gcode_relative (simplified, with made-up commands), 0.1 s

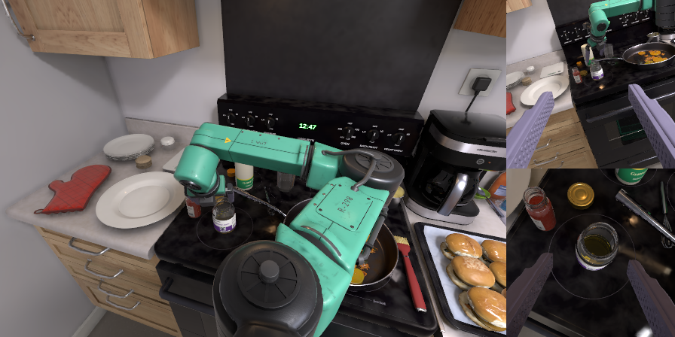R 247 -550 1078, 9 -56 -83, -97 -22 4, 80. L 424 83 1298, -27 -95 -18, -94 30 -15, 80. Camera 67 -88 1510, 13 -82 -56, -99 -16 0

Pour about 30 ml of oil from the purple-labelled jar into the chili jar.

T1 G91 G1 X-1.7 Y-2.6 Z-7.2 A-1.5 B-0.3 C-1.7 S80.0
